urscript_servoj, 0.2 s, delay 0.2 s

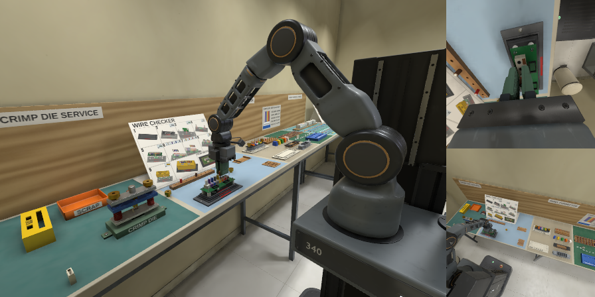R joints 85 31 104 -1 44 89, 96 -456 78, -1 -1 -100, -12 99 -1, 8. Torso joints 467. Base. Camera 572 111 366, -63 -74 -26, -76 65 -3
servoj([1.4874, 0.5497, 1.8121, -0.0136, 0.7736, 1.5447])
rq_move(232)
set_torso([0.467])
set_base([0.000, 0.000, 0.0000])

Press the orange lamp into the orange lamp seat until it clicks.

servoj([1.4866, 0.5990, 1.8094, -0.0144, 0.7280, 1.5459])
rq_move(255)
set_base([0.000, 0.000, 0.0002])
